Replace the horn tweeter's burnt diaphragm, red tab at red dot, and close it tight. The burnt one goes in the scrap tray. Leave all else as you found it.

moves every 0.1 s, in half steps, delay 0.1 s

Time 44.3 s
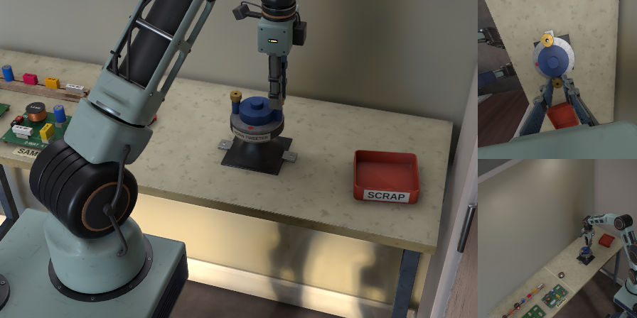C540 R515695535500600500504500600023e493583461

R500496498498382500500
R500496498498382500500
R500498498498384502500
R500500500500390502500
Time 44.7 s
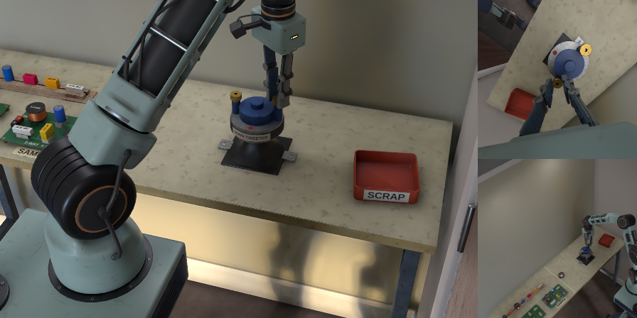C540 R515694535500600499425501566023e499585458

R500500500500430500500
R498500500500474500500
R498500500
hold
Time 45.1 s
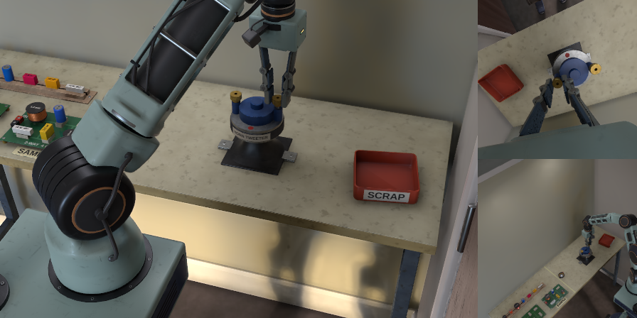C540 R515694535500600499408500540023e501586457

hold
hold
hold
R502500498
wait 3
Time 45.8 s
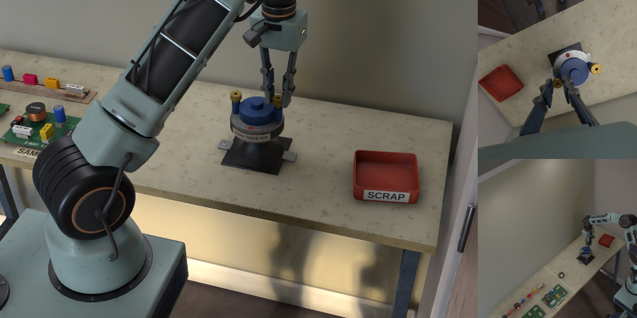C540 R515694535500600499408500540023e501586457

R500488500
R500474498500506500500
R506468491500536500500
R515468482500568500500
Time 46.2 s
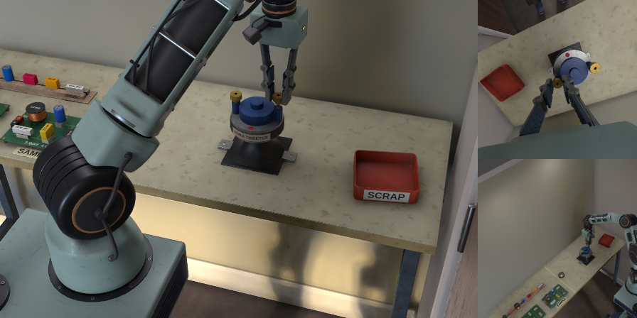C540 R515690534500600499411500545023e499584455

R523478471500586500500
R529488460500596500500
R531500458500598500500
R531508458500596498500
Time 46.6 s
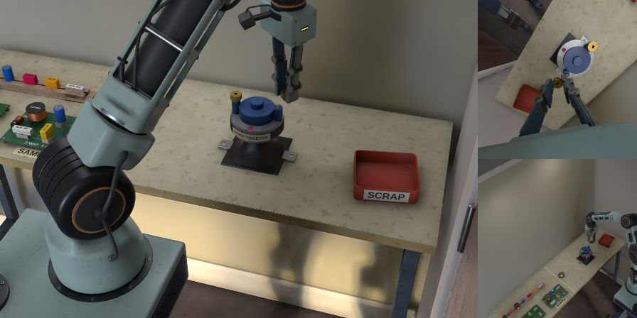C540 R521687528499600500457500590023e495579452

R528518462498596498500
R524526465498596500500
R521536471500600500500
R518542477500600498500
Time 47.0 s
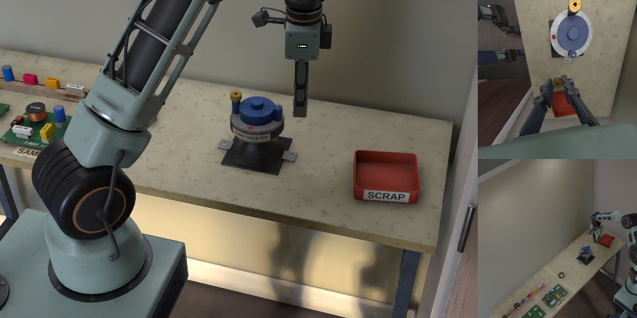C540 R527691520500600499529501596023e493577452

R513546482500598498500
R512550486500598498500
R508552489500598500500
R505550493500598500500
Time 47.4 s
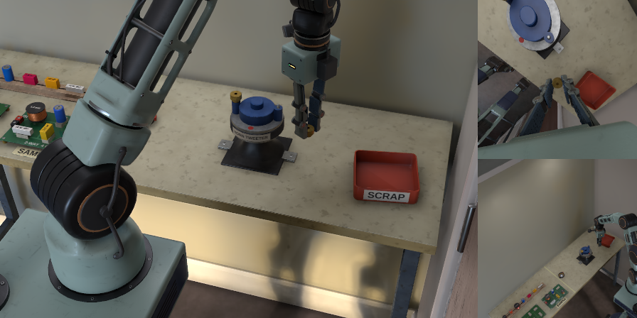C540 R530702516500600499586501551023e492580457

R505550495500598498500
R503550494500598498500
R501550496500596498500
R502550498500590500500
